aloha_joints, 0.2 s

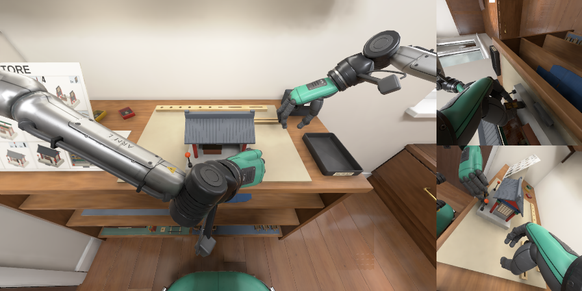R joints 111 62 -92 90 124 -71 -56, 549 -229 109, 1 2 -100, 17 99 2, 30, tips 15 24 124, 24 69 125, 6 70 125, -10 40 66, -22 39 59. L joints 128 24 -117 138 29 -61 31, 427 -52 72, 80 12 -58, -4 99 15, 6, tips 15 -32 124, 15 -61 126, 7 -45 63, -10 -43 55, -22 -42 50. Torso joints 152. Base. Head 0 33. Camera 195 0 390, 68 0 -73, 0 -100 0
[2.243, 0.412, -2.035, 2.409, 0.510, -1.060, 0.533, 0.06, 0.015, -0.032, 0.124, 0.015, -0.061, 0.126, 0.007, -0.045, 0.063, -0.010, -0.043, 0.055, -0.022, -0.042, 0.050, 1.937, 1.084, -1.604, 1.573, 2.164, -1.239, -0.984, 0.31, 0.015, 0.024, 0.124, 0.024, 0.069, 0.125, 0.006, 0.070, 0.125, -0.010, 0.040, 0.066, -0.022, 0.039, 0.059, 0.152, 0.000, 0.000, 0.000, 0.000, 0.569]

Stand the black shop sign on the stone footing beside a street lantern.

[2.251, 0.489, -2.010, 2.373, 0.641, -0.909, 0.486, 0.00, 0.016, -0.040, 0.122, 0.016, -0.053, 0.123, 0.007, -0.045, 0.062, -0.010, -0.044, 0.055, -0.022, -0.042, 0.050, 1.938, 1.085, -1.603, 1.575, 2.164, -1.239, -0.983, 0.31, 0.015, 0.024, 0.124, 0.024, 0.069, 0.125, 0.006, 0.070, 0.125, -0.010, 0.040, 0.066, -0.021, 0.039, 0.059, 0.152, 0.000, 0.000, 0.000, -0.001, 0.569]
